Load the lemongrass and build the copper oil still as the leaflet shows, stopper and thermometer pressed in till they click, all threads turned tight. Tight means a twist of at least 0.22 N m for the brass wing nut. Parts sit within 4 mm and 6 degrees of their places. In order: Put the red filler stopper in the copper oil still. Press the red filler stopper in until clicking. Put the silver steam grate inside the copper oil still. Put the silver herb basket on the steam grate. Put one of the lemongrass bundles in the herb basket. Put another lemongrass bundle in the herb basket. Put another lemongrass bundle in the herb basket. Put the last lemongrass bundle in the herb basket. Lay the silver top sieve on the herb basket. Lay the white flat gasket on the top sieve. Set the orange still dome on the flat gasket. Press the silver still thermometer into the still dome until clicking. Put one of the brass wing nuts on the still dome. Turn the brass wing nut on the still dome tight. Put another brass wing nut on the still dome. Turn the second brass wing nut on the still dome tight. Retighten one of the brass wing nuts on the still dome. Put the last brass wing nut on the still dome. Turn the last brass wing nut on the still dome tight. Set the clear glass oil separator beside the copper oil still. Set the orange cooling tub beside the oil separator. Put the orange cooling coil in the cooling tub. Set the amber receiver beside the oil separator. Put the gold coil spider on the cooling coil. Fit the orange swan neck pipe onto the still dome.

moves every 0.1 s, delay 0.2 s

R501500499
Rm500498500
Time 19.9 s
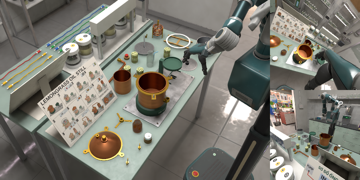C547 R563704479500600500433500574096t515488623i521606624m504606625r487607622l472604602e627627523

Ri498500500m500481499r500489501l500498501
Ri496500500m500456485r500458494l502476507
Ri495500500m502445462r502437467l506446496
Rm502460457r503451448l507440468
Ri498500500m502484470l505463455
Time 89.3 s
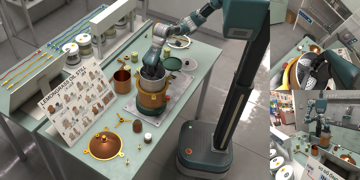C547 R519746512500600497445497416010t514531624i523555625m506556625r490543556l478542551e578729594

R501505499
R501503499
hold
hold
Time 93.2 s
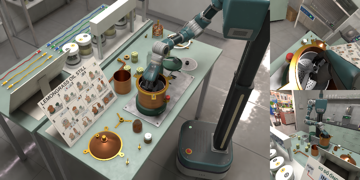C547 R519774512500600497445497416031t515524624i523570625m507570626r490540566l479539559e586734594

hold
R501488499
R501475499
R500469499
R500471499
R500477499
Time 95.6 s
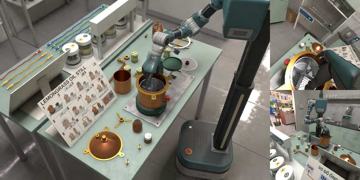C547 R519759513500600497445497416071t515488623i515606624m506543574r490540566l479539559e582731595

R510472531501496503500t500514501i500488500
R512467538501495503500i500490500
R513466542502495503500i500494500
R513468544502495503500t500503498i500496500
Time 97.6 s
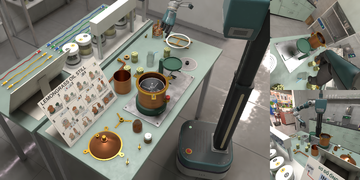C547 R546749606478597502480497402035t515512624i515582625m506543574r490540566l479539559e633690656

R510547527502495503500
R510547526502495503500
R508544522502495503500
R506539517502496503500
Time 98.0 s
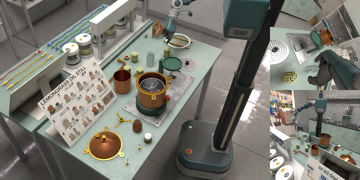C547 R550770618473596502488499401035t515512624i515582625m506543574r490540566l479539559e637694654

R504530511
R503522504
R501512500
hold
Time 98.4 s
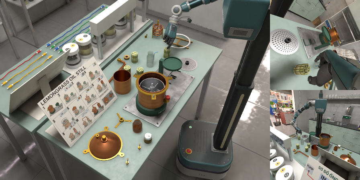C547 R552785625469595502493500400035t515512624i515582625m506543574r490540566l479539559e638702650

hold
R501499499
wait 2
R500509499
R501519499
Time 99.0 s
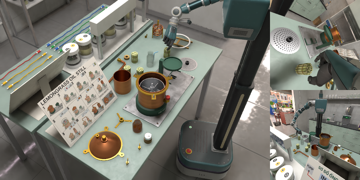C547 R552787625469595503493500400035t515512624i515582625m506543574r490540566l479539559e637704648

R501520499501500500500
R501514499
R501507498
R501502498
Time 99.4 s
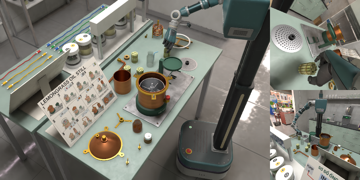C547 R552794625469595503493501400035t515512624i515582625m506543574r490540566l479539559e636708646

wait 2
Rt500505500i500495500
hold
Ri500495500
Rt500504500i500495500
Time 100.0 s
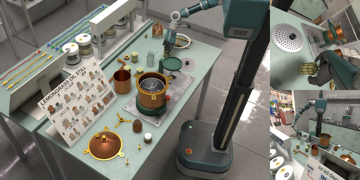C547 R552795625470595503493501400032t515514624i515579625m506543574r490540566l479539559e636709645

Rt500504500i500495500
Rt500499500i500499500
Rt500505499i500495499m500500499
Rt501511498i501489498m500500497r500500497l500500497
Rt501515497i502486497
Rt501514498m500500497r500500497
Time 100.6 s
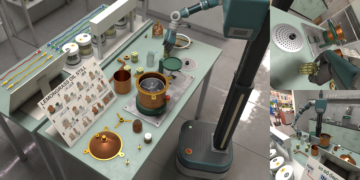C547 R552795625470595503493501400027t515516624i515575625m506543574r490540566l479539559e636709645

Rt500514498i501485497m500500497r500500497l501501498
Rm500500497l501501498
Rm500500497r500500497l501501498
Rm500500497r500500497l500500498
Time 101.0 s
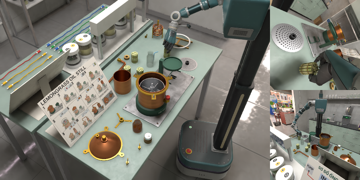C547 R552795625470595503493501400025t515518624i515574625m506543570r490540562l479540556e636709645

hold
R501496499m500500497r500501497l500500498
R501488499
R500481498
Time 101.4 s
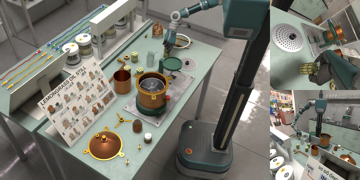C547 R552795625470595503493501400025t515518624i514574625m506543566r490540559l479540553e636709645

R500476497500499500500m500501498r500501499l500501499
R498469492
R494460483500498500500
R492454476500498500500m500501500r499501499
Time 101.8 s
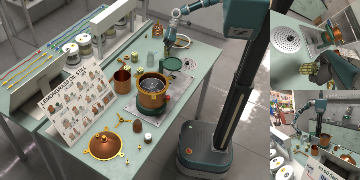C547 R552788625469595503493501400025t515518624i514574625m506544564r490541557l479541552e637705648

R491451474500497500500
R492450473500497500500
R492450473500497500500
R491450473499497500500
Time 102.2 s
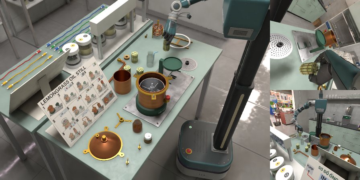C547 R548767615469595502497502400026t515518624i514574625m506545563r490542556l478542551e635695654

R490451472499497500500
R490455468500497500500
R488459463500497500500
R486466457500497500500
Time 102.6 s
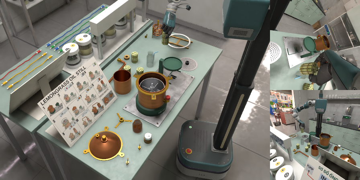C547 R544746604469595501501501400026t515518624i514574625m506545563r490542556l478542551e629694655

R484474453500497500500
R483482449499497500500
R482489447499497500500
R483495446
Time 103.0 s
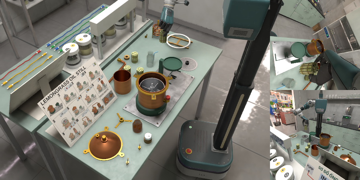C547 R538734588469595500505502400026t515518624i514574625m506545563r490542556l478542551e617701651

R483498446500498501500
R482499446500497501500
R482500446500497501500
R483503446500497500500
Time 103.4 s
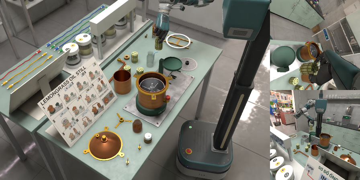C547 R530732566470595498508501400026t515518624i514574625m506545563r490542556l478542551e597712639

R483506447500497500500
R483510448499497501500
R484514448499497501500
R484518449500497501500
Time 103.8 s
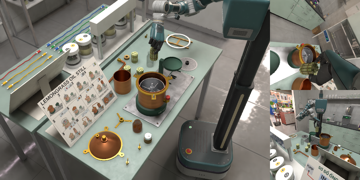C547 R520734541470595497514501401026t515518624i514574625m506545563r490542556l478542551e577717619

R484521451500497501500
R486523456
R489523463499498500500
R492522474
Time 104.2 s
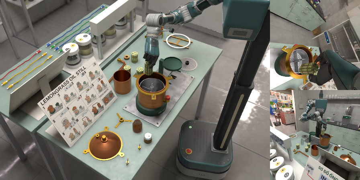C547 R513741523470595496517502402026t515518624i514574625m506545563r490542556l478542551e570719606

R496520487
R500514496
R501506500t499515498r500501500
R501501500
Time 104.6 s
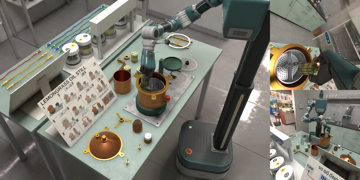C547 R509750511470595495519501402026t515518624i514574625m506545563r490542556l478542551e568721596

hold
hold
hold
R501504499501500500500
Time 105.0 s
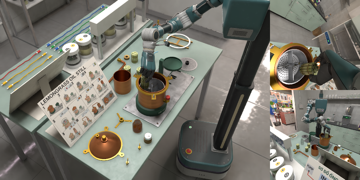C547 R509752511470595495519501402026t513518624i514574625m506545563r490543556l478542551e568721596

R501509499
R502511499501500500500
R502512499t502515497
R501515499
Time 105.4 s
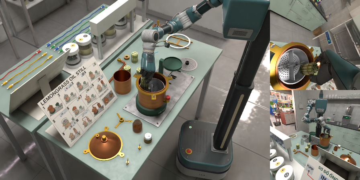C547 R509755511470595496519502402026t513518625i514574625m506545563r490543556l478542551e569722596

R501519499
R501524499
R501529499
R501528499
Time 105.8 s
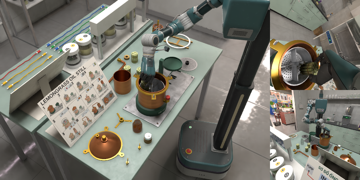C547 R509762511470595496519502402026t514518624i514574625m506545563r490543556l478542551e570723595

R501523499
R501516499
R502510499
R501504499
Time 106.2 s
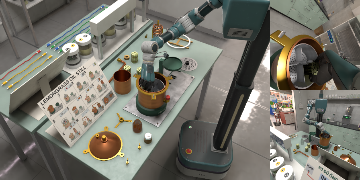C547 R509774511470595496519502402026t514518624i514574625m506545563r490543556l478542551e573726594

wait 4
Rt500507499i501493499
Rt500499500i500499500
Ri500501500
Rt500499500i500502500
Rt500499500i500502500
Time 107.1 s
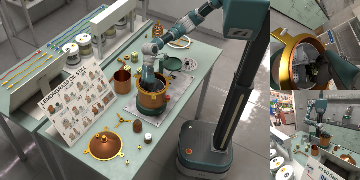C547 R509775511470595496519502402029t514516624i514576625m506545563r490543556l478542551e574726593

Rt500497500i500502500
R501500499t500495500i500505500m500499504r500498503l500499501
Rt501496500m500500506r500497504l501498505
Rt501498500i501503500m500500506r500498507l500499504
R501500499m500500506l500499502
Rm500499505r500500504l500500502
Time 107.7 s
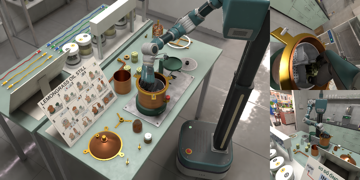C547 R509775511470595496519502402036t514512624i514581625m506545568r490541559l479540554e574726593

Rm500499504
Rr500500502
Rr500500502l500500502
hold
R501493499
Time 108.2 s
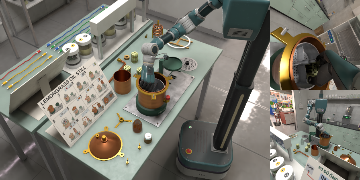C547 R509775511470595496519502402036t515511624i515581625m506543574r490540565l478540557e574726593

R502480499l501500501
R506467505500503500500
R514460514500506500500e506500519
R521457522500508500500e511501525
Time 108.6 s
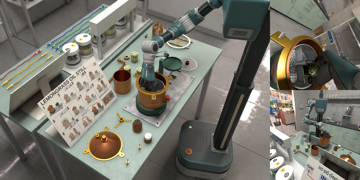C547 R510767512470595496518502402036t515511624i515581625m506543574r490540566l479540559e573725596

R524456526500509500500e512499527
R524456527500509500500
R524457527501509500500
R523457527501509500500
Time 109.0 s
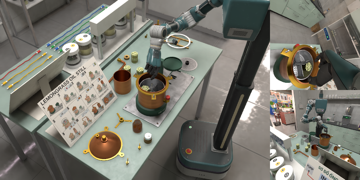C547 R518751521469595499507501400036t515511624i515581625m506543574r490540566l479540559e577726604

R523457528500510499500
R522459532500510499500
R518463537501510499500
R512469543501510500500
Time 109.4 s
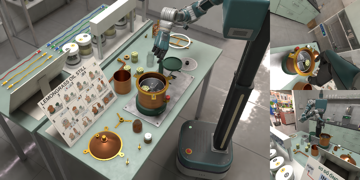C547 R528733534469595503493501400036t515511624i515581625m506543574r490540566l479540559e581723615

R507477549500511500500e521487533
R502485553500511500500e528487535
R497492554500510499500e531485535
R492498554501509499500
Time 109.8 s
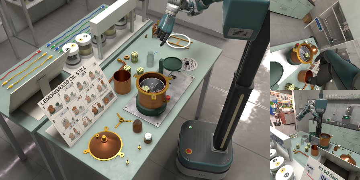C547 R533721553470595508478501403036t515511624i515581625m506543574r490540566l479540559e587718628

R490502554501510500500
R487509552500510500500
R484516549500511500500
R481525543501511500500
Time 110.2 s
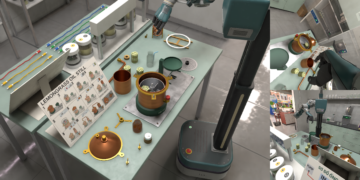C547 R529721580472595512462501407036t515511624i515581625m506543574r490540566l479540559e605709644

R478534536501511501500
R476541528500510501500
R476545520500510500500e505516488
R475547515501510500500
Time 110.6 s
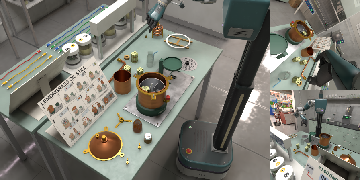C547 R520734597474595517448501415036t515511624i515581625m506543574r490540566l479540559e613709645

R475548513501509501500
R475549514501509501500
R475549514500509501500
R474548513500509501500
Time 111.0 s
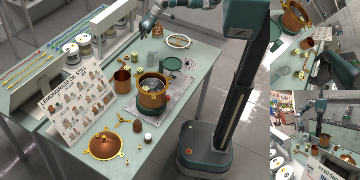C547 R511752604477595520438501421036t515511624i515581625m506543574r490540566l479540559e612715640

R474548512501509501500
R477546511501509501500
R481541509500507501500
R487533505500505501500
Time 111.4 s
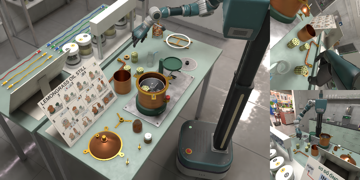C547 R500773611479595523428501430036t515511624i515581625m506543574r490540566l479540559e607722632

R493524501
R498514498
R500506498
hold
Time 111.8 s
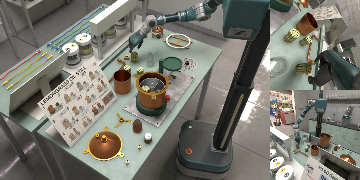C547 R495787614480595524424501435036t515511624i515581625m506543574r490540566l479540559e601725626

hold
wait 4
R500498498
hold
hold
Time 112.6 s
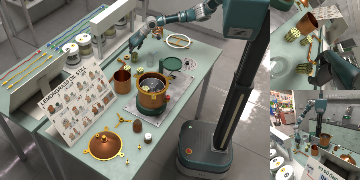C547 R495787614480595524424501435036t515511624i515581625m506543574r490540566l479540559e601726626

hold
R501509499
R501519498
R501520498
R501513498
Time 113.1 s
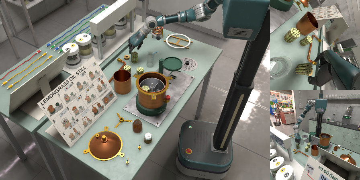C547 R495790614480595524424501435036t515511624i515581625m506543574r490540566l479540559e601726624

R501506498
R501502499
hold
R501499499
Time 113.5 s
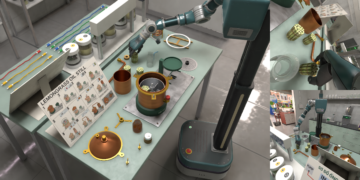C547 R495795613480595524424501435036t515511624i515581625m506543574r490540566l479540559e600727623

Rt500503500i500497500
Rt500505500i500495500
Rt500505500i500495500
Rt500504500i500495500
Rt500504500i500496500
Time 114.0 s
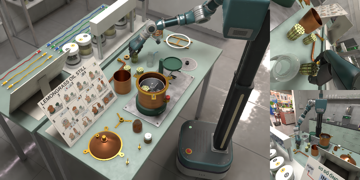C547 R495795613480595524424501435029t515515624i515577625m506543574r490540566l479540559e600727623

Rt500504500i500496500
Rt500502500i500498500
Rt501508499i501492499m500500498r500500498l500500499
Rt501513498i501487498m500500497r500500497l500500497
Rt501514497i501487497m500500497r500500497
Rt501515497i502485497m500500497r500500497l501501498
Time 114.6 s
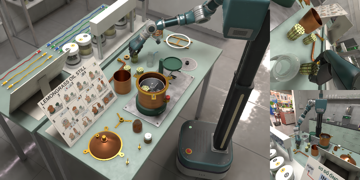C547 R495795613480595524424501435026t515518624i515574625m506543573r490540565l479540558e600727623

Ri502485497m500500497r500500497l501501498
Rm500500497r500500497l501501498
Rm500500497r500500497l500500498
hold
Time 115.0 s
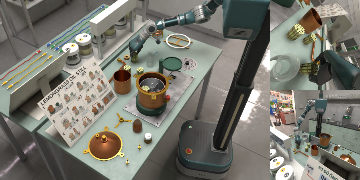C547 R495795613480595524424500435025t515519624i516573625m506544568r490540561l479541554e600727623

R501498499m500500497r500501497l500500498
R501492499
R500484499
R500477499m500501498r500501498l500501499
R501472499500501499500
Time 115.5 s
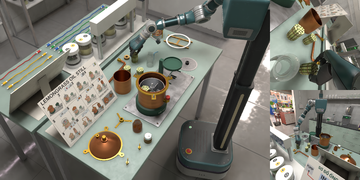C547 R495794613480595524424501435025t515519624i516573625m506544565r490541558l479541552e600727623

R501462499500503499500
R500451499500504500500r499502499e502495509
R500444498500505500500
R501443498500506500500
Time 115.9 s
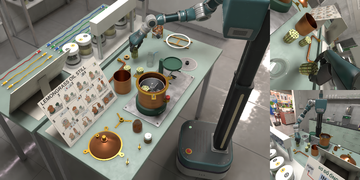C547 R495782613481595524423501436025t515519624i516573625m506545563r490542556l478542551e602725627

R501443495500506500500
R503446490500507500500
R505451478501507500500
R508458467501507500500
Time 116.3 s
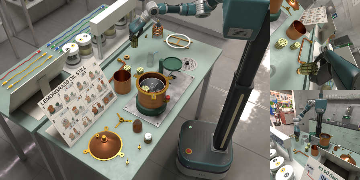C547 R495758613483595526418500443025t515519624i516573625m506545563r490543556l478542551e601722631

R511470455500507499500
R513482449500507499500
R514492445500507500500
R515497444500506500500
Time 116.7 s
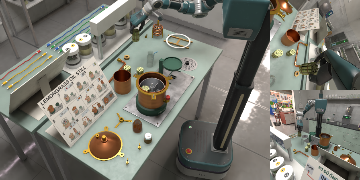C547 R498740598486595528412501453025t515519624i516573625m506545563r490543556l478542551e595723626

R516499444500505500500
R515499445500505500500
R515500444500506500500
R514500444501506500500
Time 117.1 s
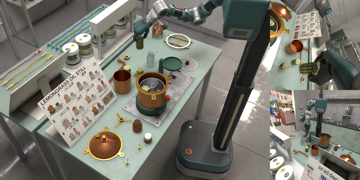C547 R503739577488595529408501460025t515519624i516573625m506545563r490543556l478542551e591728616

R515499444501505500500e483502467
R515499444500505500500e483499469
R514500445500506500500e486501462
R515501445500506499500
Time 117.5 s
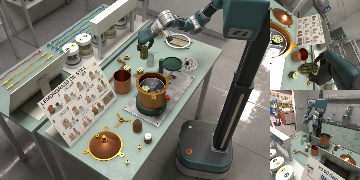C547 R509739554490595530405501468025t515519624i516573625m506545563r490543556l478542551e586732600

R515502445500505500500
R514506450500505500500e487495469
R509519468500505500500e485491493
R503529488e493496507
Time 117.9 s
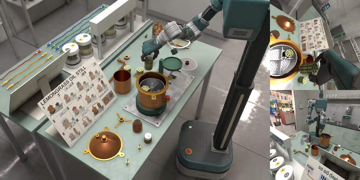C547 R515740528493595531403501477025t515519624i516573625m506545563r490543556l478542551e579732580

R501528499499502500500e503502508
R502519501
R502509500
hold
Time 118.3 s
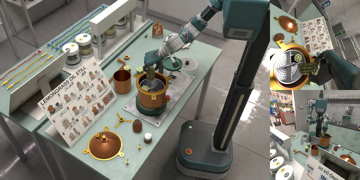C547 R517750523495595531402501482025t515519624i516573625m506545563r490543556l478542551e579731582

hold
R500499499
hold
hold
hold
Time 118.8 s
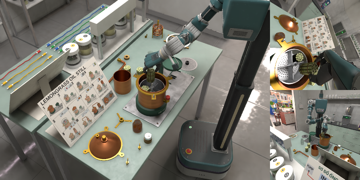C547 R517752522495595531402501482025t515519624i516573625m506545563r490543556l478542551e579731582

R501504500
R501509500501499501500
R501512500
R501512499
R501515499
